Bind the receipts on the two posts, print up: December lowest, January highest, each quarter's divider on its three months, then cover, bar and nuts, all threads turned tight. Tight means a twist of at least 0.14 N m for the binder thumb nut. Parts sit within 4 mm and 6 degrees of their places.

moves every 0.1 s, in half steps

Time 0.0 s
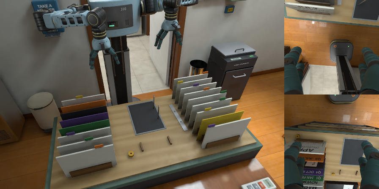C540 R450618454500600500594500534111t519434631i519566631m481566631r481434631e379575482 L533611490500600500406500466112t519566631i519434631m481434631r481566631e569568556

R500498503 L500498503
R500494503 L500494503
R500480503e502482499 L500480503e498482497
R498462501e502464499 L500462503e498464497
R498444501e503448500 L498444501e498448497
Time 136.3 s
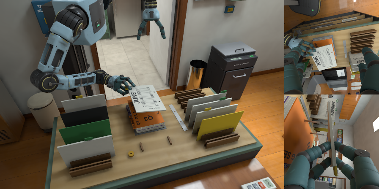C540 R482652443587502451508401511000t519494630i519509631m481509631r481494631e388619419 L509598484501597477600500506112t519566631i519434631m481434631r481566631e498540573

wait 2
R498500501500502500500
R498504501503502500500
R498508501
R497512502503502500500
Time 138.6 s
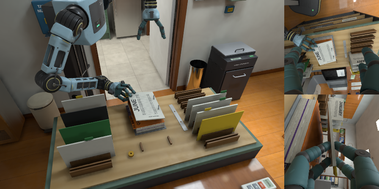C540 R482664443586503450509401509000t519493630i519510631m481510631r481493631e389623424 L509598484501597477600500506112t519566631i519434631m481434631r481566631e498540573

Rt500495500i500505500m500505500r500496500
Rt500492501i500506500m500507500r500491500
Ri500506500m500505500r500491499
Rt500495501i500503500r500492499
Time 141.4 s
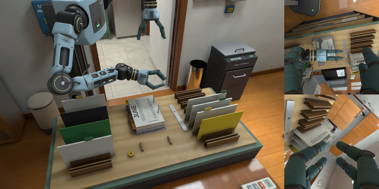C540 R523644447597523490524428565016t519483631i519516631m481517631r481484631e410615407 L509598484501597477600500506112t519566631i519434631m481434631r481566631e498540573

R587482398478456501500
R572486394478456501500
R562490394477456502500
R548496396475458503500
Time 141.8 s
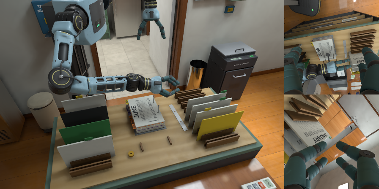C540 R539641429596524514503438579017t519483631i519517631m481517631r481483631e416606399 L509598484501597477600500506112t519566631i519434631m481434631r481566631e498540573

R539500400472460505500
R531504406469462508500
R524506414467464512500
R520508422463470514500
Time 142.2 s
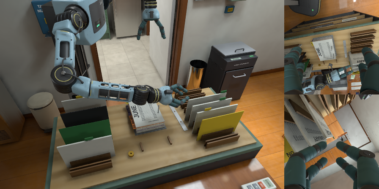C540 R546642414590531531486452587017t519483631i519517631m481517631r481483631e423602398 L509598484501597477600500506112t519566631i519434631m481434631r481566631e498540573

R519508430463474517500
R521510440460478519500
R523510449458482520500
R524510458458486523500
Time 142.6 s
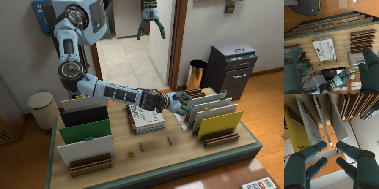C540 R549644404582544536477468592017t519483631i519517631m481517631r481483631e432598397 L509598484501597477600500506112t519566631i519434631m481434631r481566631e498540573

R523510464456490524500
R526510471456494524500
R525508477459496522500
R523506484466498517500
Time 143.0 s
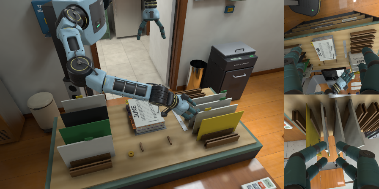C540 R554647397572564526474490596017t519483631i519517631m481517631r481483631e440593398 L509598484501597477600500506112t519566631i519434631m481434631r481566631e498540573

R516502491475500513500
R509500496484500509500
hold
hold
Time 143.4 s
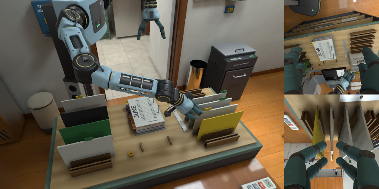C540 R556648395568571519474500597017t519483631i519517631m481517631r481483631e445592399 L509598484501597477600500506112t519566631i519434631m481434631r481566631e498540573

hold
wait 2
R496498505
hold
hold
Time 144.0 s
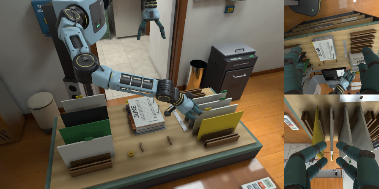C540 R556648395568571518474500597017t519483631i519517631m481517631r481483631e445592399 L509598484501597477600500506112t519566631i519434631m481434631r481566631e498540573

hold
R506506505
R517516507
R528528512
R531532512499500498500
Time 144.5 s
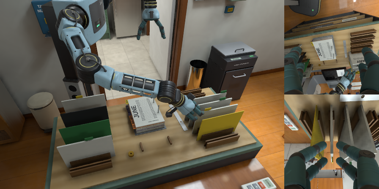C540 R558651396568571519474500597017t519483631i519517631m481517631r481483631e448593401 L509598484501597477600500506112t519566631i519434631m481434631r481566631e498540573

R528530512
R523522508
R512512506
hold
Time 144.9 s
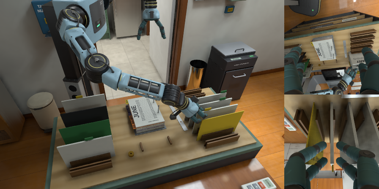C540 R563655397568571519474500597017t519483631i519517631m481517631r481483631e453596406 L509598484501597477600500506112t519566631i519434631m481434631r481566631e498540573

hold
Rt500504500i500496500m500496500r500505500
hold
Rt500504500i500496500
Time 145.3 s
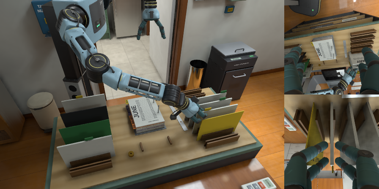C540 R563655397568571518474500597012t519486631i519514631m481515631r481486631e453596406 L509598484501597477600500506112t519566631i519434631m481434631r481566631e498540573

Rt500505500i500496500m500496500r500505500
Ri500496500m500496500r500505500
Rt500505500i500496500m500496500r500505500
Rt500505500i500495500m500496500r500505500
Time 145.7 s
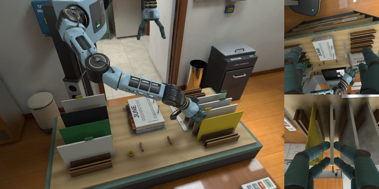C540 R563655397568571518474500597004t519490631i519511631m481511631r481491631e453596406 L509598484501597477600500506112t519566631i519434631m481434631r481566631e498540573

Rt500501500i500499500m500499500r500502500
Rt500512494i500480490m500481491r500519490
Rt500523485i500465475m500465476r500535475
R498494504t500530478i500457462m500457463r500542461
R498480504t500528479m500459464r500541462
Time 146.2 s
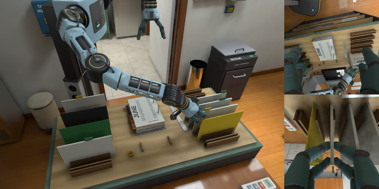C540 R563655397568571518474500597000t519494630i519509631m481509630r481493631e453596406 L509598484501597477600500506112t519566631i519434631m481434631r481566631e498540573

R498458504t499527480r500541463
R497428502
R497408502500502497500i500459464
R498408497506502488500
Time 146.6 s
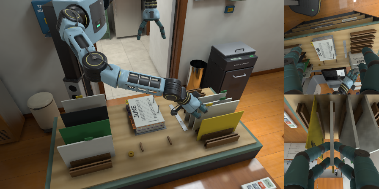C540 R563646397568571518474500597000t518493629i519508630m481509630r481494630e451592403 L509598484501597477600500506112t519566631i519434631m481434631r481566631e498540573

R499422491514502478500
R502438486521504468500
R501446484525506462500
R501450484525508460500
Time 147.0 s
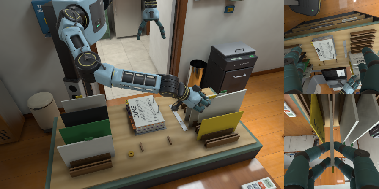C540 R564635395578558523476494597000t518493629i519508630m481509630r481494630e447591400 L509598484501597477600500506112t519566631i519434631m481434631r481566631e498540573

R499450486525510460500
R499450491525514460500
R499450496526516461500
R497450502529518465500t500527482
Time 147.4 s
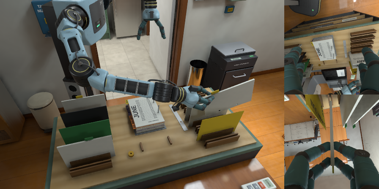C540 R565627393590536524481485597000t518493629i519508630m481509630r481494630e441596399 L509598484501597477600500506112t519566631i519434631m481434631r481566631e498540573

R495450506530520466500
R491452514531522468500
R485454521532526472500
R479460530532528477500
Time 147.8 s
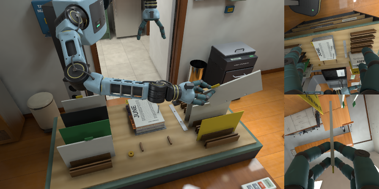C540 R564620394597518518487473595000t519493629i519508630m481509630r481494630e435601400 L509598484501597477600500506112t519566631i519434631m481434631r481566631e498540573

R475462538532530479500
R468470548533530481500
R461476555533530484500
R451484562533532488500e465504496
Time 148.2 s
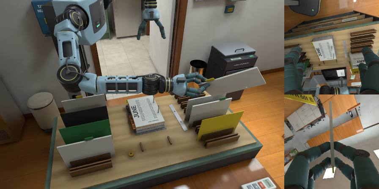C540 R560614399600506503500456590000t519493629i519508630m481509630r481494630e428602398 L509598484501597477600500506112t519566631i519434631m481434631r481566631e498540573

R444492565535532490500e468504496
R433502571536532491500
R425512574536532491500
R414520579534532493500
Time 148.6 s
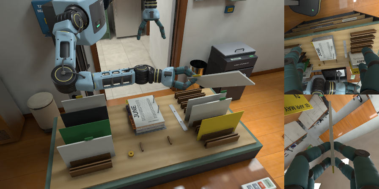C540 R549614410598502483515436576000t519493629i519508630m481509630r481494630e422603398 L509598484501597477600500506112t519566631i519434631m481434631r481566631e498540573

R407526579534530493500
R398534581536528491500
R393542577535528490500e456554539
R389548572533526488500e452552542
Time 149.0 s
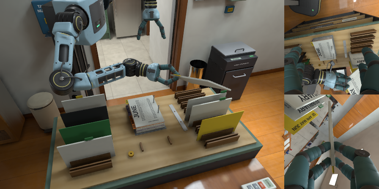C540 R535618421595504469523423560000t519493629i519508630m481509630r481494630e415611402 L509598484501597477600500506112t519566631i519434631m481434631r481566631e498540573

R389552568532524487500e447548546
R386556565531520485500e440542546
R386558560530518483500t500526483m500459463e437536546
R385562556529516482500e434526542
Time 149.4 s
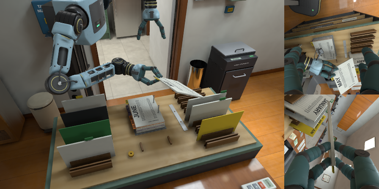C540 R516627432590505457525412541000t519494629i519508630m481509630r481494630e405617409 L509598484501597477600500506112t519566631i519434631m481434631r481566631e498540573

R384564551529514482500
R385568546528510480500
R386570543528508480500
R393568536525506480500
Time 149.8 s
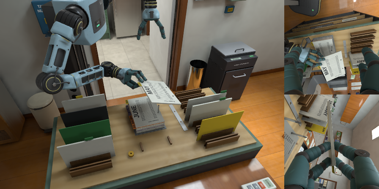C540 R495640440587505451517404521000t519493629i519508630m481509630r481494630e394619415 L509598484501597477600500506112t519566631i519434631m481434631r481566631e498540573

R405562529523504481500
R435556520
R465548513509500491500
R486534508
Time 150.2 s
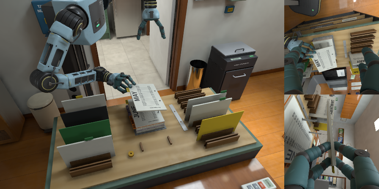C540 R482649443586503450510401510000t519493629i519508630m481509630r481494630e388618418 L509598484501597477600500506112t519566631i519434631m481434631r481566631e498540573

hold
hold
hold
hold
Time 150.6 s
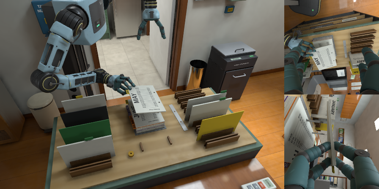C540 R482652443586503450509401510000t519493629i519508630m481509630r481494630e388619419 L509598484501597477600500506112t519566631i519434631m481434631r481566631e498540573

R498504504
R498510504499500498500
R498512504
R498512504
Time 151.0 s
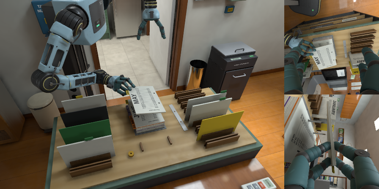C540 R482653443586503450509401510000t519493629i519508630m481509630r481494630e388620419 L509598484501597477600500506112t519566631i519434631m481434631r481566631e498540573

R498510504499500498500
R497510502
R497510502
R497512502t500525484i500459463m500459462
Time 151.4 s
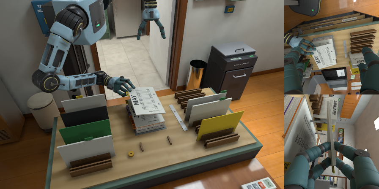C540 R482655443586502450509401510000t519493629i519508630m481509630r481494630e388620420 L509598484501597477600500506112t519566631i519434631m481434631r481566631e498540573

R498522504
R497530502
R497536502
R497534502
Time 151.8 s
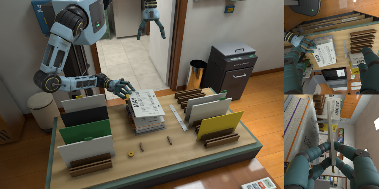C540 R481660443586502450508401510000t519493629i519508630m481509630r481494630e389622422 L509598484501597477600500506112t519566631i519434631m481434631r481566631e498540573

R498524504
hold
hold
hold
R498498501
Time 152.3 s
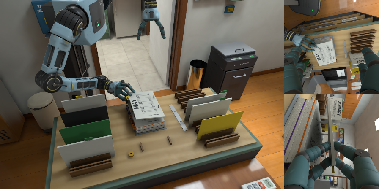C540 R481663444586502449508401510000t519493629i519508630m481509630r481494630e390623423 L509598484501597477600500506112t519566631i519434631m481434631r481566631e498540573

hold
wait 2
R498498501
hold
hold
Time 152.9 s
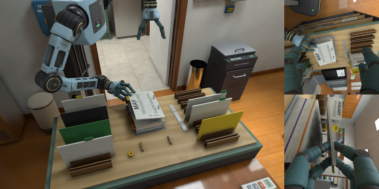C540 R481663443586502450509401510000t519493629i519508630m481509630r481494630e390623423 L509598484501597477600500506112t519566631i519434631m481434631r481566631e498540573

R498500501t500513494i500475485m500475485r500524485
R498498501t500499500i500500501m500500499r500501500
Rt500498500i500502500m500502500r500498500
Rt500496500i500504500m500504500r500496500
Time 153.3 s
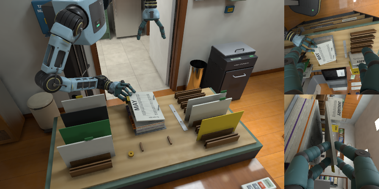C540 R482663443586502450508401510003t519491630i519511632m481511631r481491631e390623423 L509598484501597477600500506112t519566631i519434631m481434631r481566631e498540573

Rt500494500i500505499m500505500r500492500
Rt500492501i500505499m500505500r500492499
Rt500495501i500504500r500493499
Rt500497501r500495499
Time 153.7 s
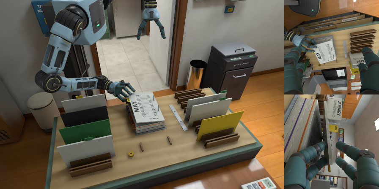C540 R481663443586502450508401510015t519484631i519516631m481516631r481482631e390623423 L509598484501597477600500506112t519566631i519434631m481434631r481566631e498540573

Rr500497500
R498498501i500499500
R498496501t500504499i500493498m500493498r500507498
R498494501t500509497i500486495m500486495r500515495
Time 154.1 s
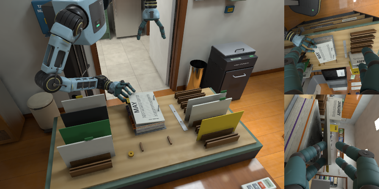C540 R481663443586502450508401510015t519484631i519515631m481516630r481480631e390623423 L509598484501597477600500506112t519566631i519434631m481434631r481566631e498540573

R487494507t500512495i500483493m500482493r500519493
R469496515t500506497i500490496m500490496r500512496
R448498523t500503499i500496498m500497499r500505499
R429498529t500501501i500499500m500500501r500502501
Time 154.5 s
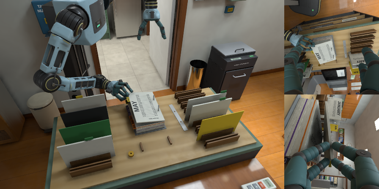C540 R477662445586502450509401510001t519490628i519507628m481505627r481490628e388622423 L509598484501597477600500506112t519566631i519434631m481434631r481566631e498540573

R428496537500494500500t500499501i500500501m500503501r500500501
R442494542499484498500t500493503i500511504m500511504r500493503
R455490550498470497500t500493502i500510503m500510503
R461486555498460497500
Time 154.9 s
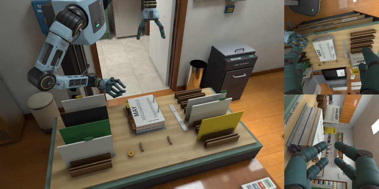C540 R467661452591501459507401511013t519484631i519514631m481514631r481485631e384619422 L509598485501597477600500506112t519566631i519434631m481434631r481566631e498540573

R459484556498454497500
R455482554496452498500
R452480547493450497500
R452478540492450499500
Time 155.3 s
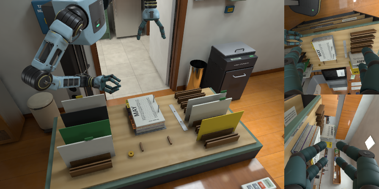C540 R460658461599500485502401515016t519483631i519516631m481516631r481484631e384612414 L509598484501597477600500506112t519566631i519434631m481434631r481566631e498540573

R453476531490450500500
R453476524490452503500
R452474515487452502500
R450472506485452503500
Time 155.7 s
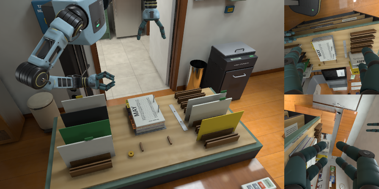C540 R453654465599501513499402521016t519483631i519516631m481516631r481484631e388603405 L509598484501597477600500506112t519566631i519434631m481434631r481566631e498540573

R449470497482454506500
R447468489480456507500
R444466481477456506500
R441464473476458508500
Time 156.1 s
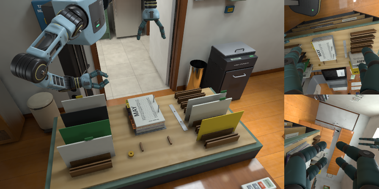C540 R444649464592509538496405531016t519483631i519516631m481516631r481484631e395588395 L509598484501597477600500506112t519566631i519434631m481434631r481566631e498540573

R439462463473460507500
R437460454470462507500
R433460448467464506500
R431458441466466507500
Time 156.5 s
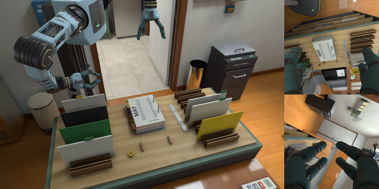C540 R433643456581521554492412546016t519483631i519516631m481516631r481484631e408570390 L509598484501597477600500506112t519566631i519434631m481434631r481566631e498540573

R427460437463470507500
R424460432461472508500
R421462429457474506500
R417462426456476504500
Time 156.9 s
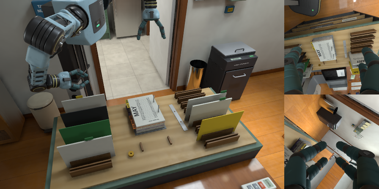C540 R422637446571536560488422561016t519483631i519516631m481516631r481484631e422556391 L509598484501597477600500506112t519566631i519434631m481434631r481566631e498540573

R416466425455480503500
R416472428454484501500
R418478431453486500500
R420486434452488498500
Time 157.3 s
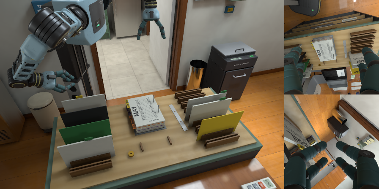C540 R407633432564554555481442579016t519483631i519516631m481516631r481484631e427551393 L509598484501597477600500506112t519566631i519434631m481434631r481566631e498540573

R425496441450492496500
R431506446450494496500
R441520456451496493500
R453534462450496492500
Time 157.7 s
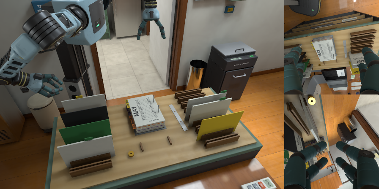C540 R396634422563566541476467591016t519483631i519516631m481516631r481484631e423552392 L509598484501597477600500506112t519566631i519434631m481434631r481566631e498540573

R468548469451498491500
R482562476451500491500
R496564484459500490500
R503558490465500493500
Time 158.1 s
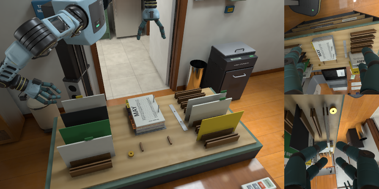C540 R394643418567570525474490596016t519483631i519516631m481516631r481484631e415557391 L509598484501597477600500506112t519566631i519434631m481434631r481566631e498540573

R506540495478500496500
R504522499
hold
hold
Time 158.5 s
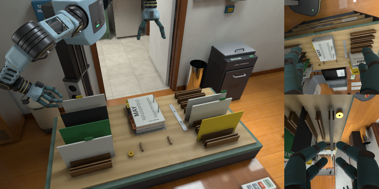C540 R394648417568571519474500596016t519483631i519516631m481516631r481484631e413559390 L509598484501597477600500506112t519566631i519434631m481434631r481566631e498540573

hold
R508508504
R517518507
R529528509499500498500
R533532511
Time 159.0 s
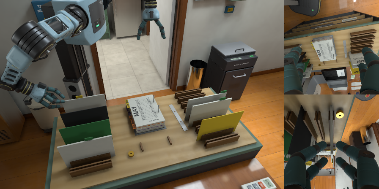C540 R396650417568571519474500597016t519483631i519516631m481516631r481484631e413560390 L509598484501597477600500506112t519566631i519434631m481434631r481566631e498540573

R530530511
R524524510
hold
hold
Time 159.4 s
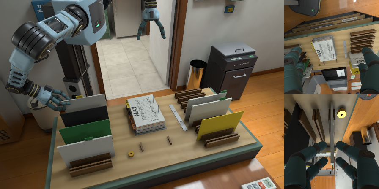C540 R402655419568571518474500597016t519483631i519516631m481516631r481484631e412560390 L509598484501597477600500506112t519566631i519434631m481434631r481566631e498540573

hold
R500500503t500505500i500495500m500495500r500505500
hold
Rt500506500i500495500m500495500r500505500
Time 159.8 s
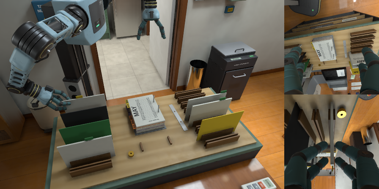C540 R402655419568571518474500597010t519486631i519514631m481513631r481486631e412560390 L509598484501597477600500506112t519566631i519434631m481434631r481566631e498540573

Rt500506500i500495500m500495500r500505500
Rt500506500i500495500m500495500r500505500
Rt500506500i500495500m500495500r500505500
Rt500502499i500498499m500498499r500502499
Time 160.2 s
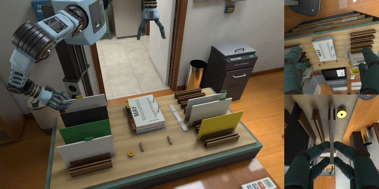C540 R402655419568571518474500597002t519492632i519510632m481510632r481491632e412560390 L509598484501597477600500506112t519566631i519434631m481434631r481566631e498540573

Rt500513492i500480489m500480489r500519489
Rt500524484i500464474m500464474r500535475
Rt500531477i500457461m500457461r500542462
R497496502t500530479i500458463m500458463r500541464
R497480502
